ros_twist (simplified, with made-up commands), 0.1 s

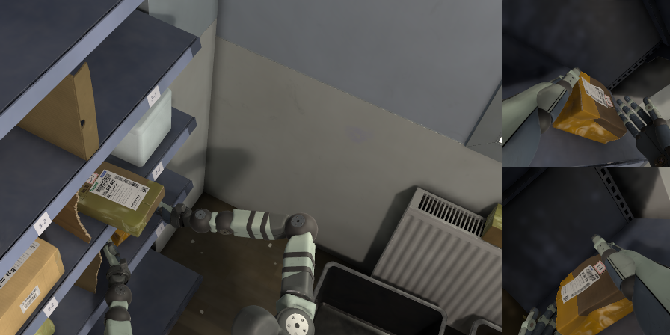R 629 -356 97, 63 77 -9, 75 -64 -17, 25, tips 47 87 62, 23 120 81, 4 129 86, -15 121 82. L 615 -302 70, -3 -100 -4, -98 2 20, 25, tips 47 -87 62, 23 -121 81, 4 -129 86, -15 -121 82. Camera 2 474 1715, 20 -57 -80, -88 -46 10

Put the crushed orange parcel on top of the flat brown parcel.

right_twist: {linear: {x: 0.006, y: 0.043, z: 0.005}, angular: {x: 0.00, y: 0.00, z: 0.00}}
right_gripper: {position: 0.025}
right_thumb: {thumb_x: 0.000, thumb_y: 0.000, thumb_z: 0.000}
right_index: {index_x: 0.000, index_y: 0.000, index_z: 0.000}
right_middle: {middle_x: 0.000, middle_y: 0.000, middle_z: 0.000}
right_ring: {ring_x: 0.000, ring_y: 0.000, ring_z: 0.000}
left_twist: {linear: {x: -0.013, y: -0.039, z: 0.000}, angular: {x: 0.00, y: 0.00, z: 0.00}}
left_gripper: {position: 0.025}
left_thumb: {thumb_x: 0.000, thumb_y: 0.000, thumb_z: 0.000}
left_index: {index_x: 0.000, index_y: 0.000, index_z: 0.000}
left_middle: {middle_x: 0.000, middle_y: 0.000, middle_z: 0.000}
left_ring: {ring_x: 0.000, ring_y: 0.000, ring_z: 0.000}
